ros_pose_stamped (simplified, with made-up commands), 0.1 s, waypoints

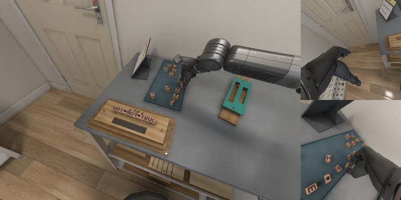R 590 -276 43, 0 0 -100, 99 -14 0, 7, tips 15 31 124, 16 60 125, 7 44 71, -10 40 62, -21 39 56. L 385 333 276, 0 0 -100, -100 0 0, 96, tips 15 12 123, 21 -106 124, 4 -106 125, -13 -107 122, -28 -104 102. Base. Head -12 35. Camera 199 -18 404, 64 -17 -75, -20 -98 5
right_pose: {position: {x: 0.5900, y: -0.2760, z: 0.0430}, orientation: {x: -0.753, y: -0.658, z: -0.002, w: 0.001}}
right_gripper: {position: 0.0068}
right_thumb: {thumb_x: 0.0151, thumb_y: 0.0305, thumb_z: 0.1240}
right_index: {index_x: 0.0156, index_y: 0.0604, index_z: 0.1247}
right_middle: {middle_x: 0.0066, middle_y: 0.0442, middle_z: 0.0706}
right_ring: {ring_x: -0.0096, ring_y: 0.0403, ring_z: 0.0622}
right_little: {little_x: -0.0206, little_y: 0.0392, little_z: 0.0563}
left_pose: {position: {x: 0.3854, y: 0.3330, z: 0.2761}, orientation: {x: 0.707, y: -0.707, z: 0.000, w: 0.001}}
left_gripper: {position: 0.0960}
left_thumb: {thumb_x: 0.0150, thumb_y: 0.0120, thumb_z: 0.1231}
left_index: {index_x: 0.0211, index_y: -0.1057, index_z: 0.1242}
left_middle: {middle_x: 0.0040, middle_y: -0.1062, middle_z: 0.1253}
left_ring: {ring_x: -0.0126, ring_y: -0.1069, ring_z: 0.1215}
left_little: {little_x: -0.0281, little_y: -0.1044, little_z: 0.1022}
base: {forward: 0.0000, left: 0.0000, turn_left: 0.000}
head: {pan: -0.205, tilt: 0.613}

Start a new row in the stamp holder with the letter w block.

right_pose: {position: {x: 0.5658, y: -0.2481, z: 0.0733}, orientation: {x: -0.633, y: -0.774, z: 0.000, w: 0.001}}
right_gripper: {position: 0.0000}
right_thumb: {thumb_x: 0.0162, thumb_y: 0.0443, thumb_z: 0.1200}
right_index: {index_x: 0.0174, index_y: 0.0479, index_z: 0.1205}
right_middle: {middle_x: 0.0066, middle_y: 0.0443, middle_z: 0.0666}
right_ring: {ring_x: -0.0096, ring_y: 0.0403, ring_z: 0.0580}
right_little: {little_x: -0.0206, little_y: 0.0397, little_z: 0.0532}
left_pose: {position: {x: 0.3851, y: 0.3340, z: 0.2761}, orientation: {x: 0.707, y: -0.707, z: 0.000, w: 0.001}}
base: {forward: 0.0005, left: 0.0002, turn_left: 0.000}
head: {pan: -0.202, tilt: 0.611}
